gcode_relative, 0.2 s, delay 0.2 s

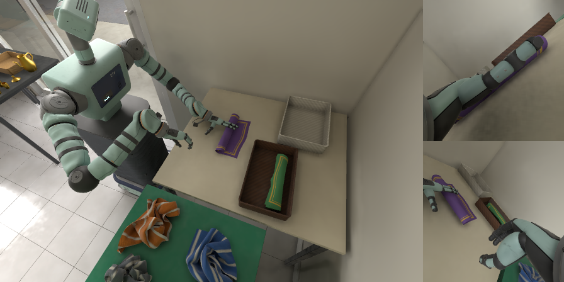R 535 -102 151, 14 3 -99, 97 20 14, 31, tips 13 17 105, 17 61 105, 3 61 105. L 623 154 -17, 47 -11 -88, -88 -6 -47, 81, tips 102 -1 27, 23 -121 80, 4 -130 84. Base. Camera 880 -511 838, -28 54 -79, 92 38 -7

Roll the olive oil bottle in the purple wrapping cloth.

T2 G91 G1 X11.6 Y-0.3 Z-0.7
